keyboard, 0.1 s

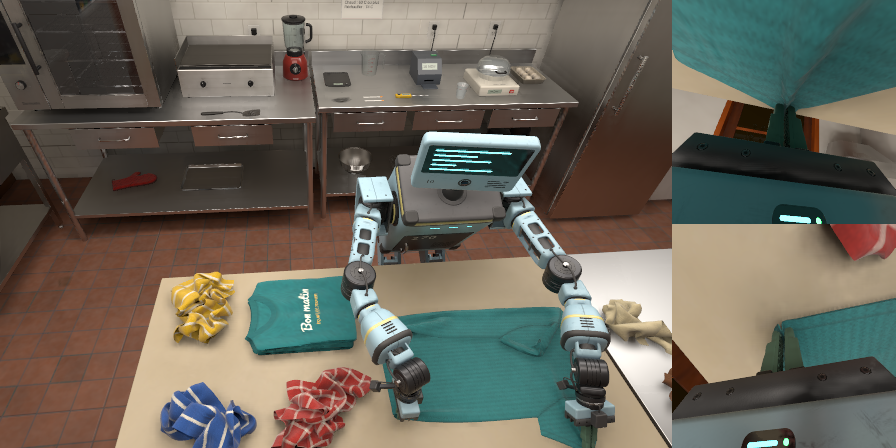R 216 1169 510, 0 100 -1, -11 1 99, 5. L 717 1166 428, 6 81 -58, 99 0 11, 4. Base. Camera 2004, 2 67 75, 100 -3 0

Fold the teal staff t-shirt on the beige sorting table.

R> a1 r5 x5 L> r11 w2 z2
